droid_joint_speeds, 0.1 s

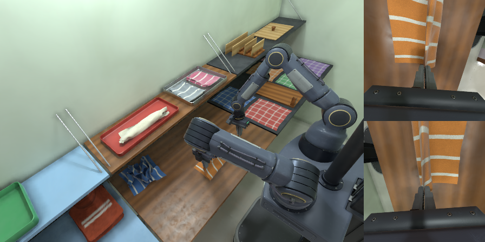R joints -13 61 -12 96 -14 36 -70, 447 -129 82, -15 0 -99, 99 0 -15, 2. L joints 15 60 18 95 -52 48 -50, 459 183 82, -15 0 -99, -99 -1 15, 2. Torso joints 590. Base. Camera 50 659 1013, 55 -48 -69, -72 -69 -10

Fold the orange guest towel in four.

[0.13, 0.24, 0.07, -0.42, 0.05, 0.29, -0.11, 1.00, 0.03, 0.27, 0.03, -0.40, 0.11, 0.23, -0.23, 1.00, -0.006, 0.000, 0.000, 0.00]
